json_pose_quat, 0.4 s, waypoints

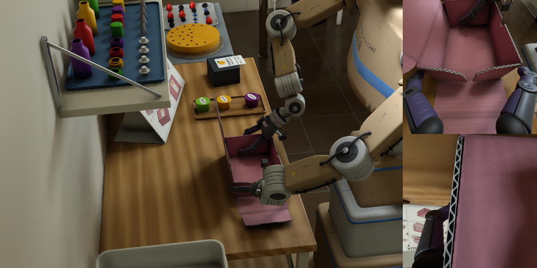R 456 -108 28, 76 1 -64, -2 100 0, 19, tips 0 -18 146, 0 18 147. L 430 109 43, 1 -81 -58, -100 -2 1, 126, tips 0 95 133, 0 -94 134. Base. Camera 660 1454 1237, -4 -81 -59, -99 9 -6
{"right": {"position": [0.456, -0.108, 0.028], "rotation": [0.421, -0.011, 0.907, 0.003], "gripper": 0.019, "thumb": [0.000, -0.018, 0.146], "index": [0.000, 0.018, 0.147]}, "left": {"position": [0.430, 0.109, 0.043], "rotation": [0.323, 0.636, -0.622, 0.324], "gripper": 0.126, "thumb": [0.000, 0.095, 0.133], "index": [0.000, -0.094, 0.134]}, "base": [0.000, 0.000, 0.000]}

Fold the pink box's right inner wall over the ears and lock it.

{"right": {"gripper": 0.016, "thumb": [0.000, -0.018, 0.145], "index": [0.000, 0.016, 0.147]}, "left": {"position": [0.430, 0.104, 0.042], "rotation": [0.321, 0.636, -0.623, 0.323]}}
